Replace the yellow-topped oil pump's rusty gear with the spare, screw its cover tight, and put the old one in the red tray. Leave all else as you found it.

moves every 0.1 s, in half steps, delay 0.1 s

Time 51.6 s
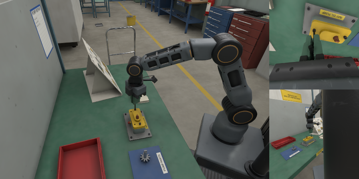C536 R500630401500600500559500419005e580556389

hold
hold
R500506500500450500500
R498504501500400500500
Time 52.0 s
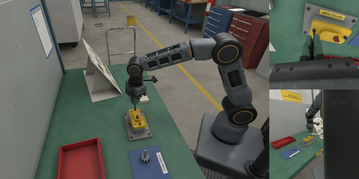C536 R500630401500600501561501421005e580556389

R498504501501380497500
R498504501501380497500
R498504501500380500500
R498504501500378500500
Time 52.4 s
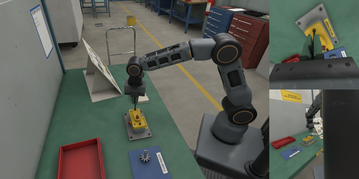C536 R500630402500600500600500496005e580556389

R499504498502378499500
R499504498502380499500
R499504498502380499500
R499504498501380497500
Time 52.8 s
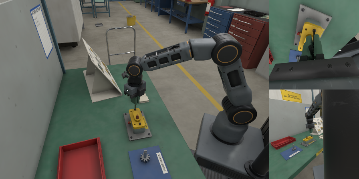C536 R499630401499600501567500575005e580556389

R499504498501378497500
R501504497499380498500
R502504499500380500500
R502504499500380500500
